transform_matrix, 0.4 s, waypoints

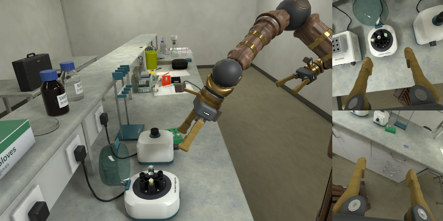R 375 -50 189, 46 74 -49, 85 -52 2, 100. L 388 625 210, 37 39 -85, 72 -69 -1, 80. Camera 2 1026 533, 69 -61 -40, -68 -74 -5
right matrix: 0.242 0.854 0.461 0.375 0.429 -0.521 0.738 -0.050 0.870 0.020 -0.492 0.189; gripper: 0.100
left matrix: 0.590 0.720 0.366 0.388 0.608 -0.694 0.385 0.625 0.531 -0.005 -0.847 0.210; gripper: 0.080

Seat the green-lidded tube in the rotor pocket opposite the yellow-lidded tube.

done
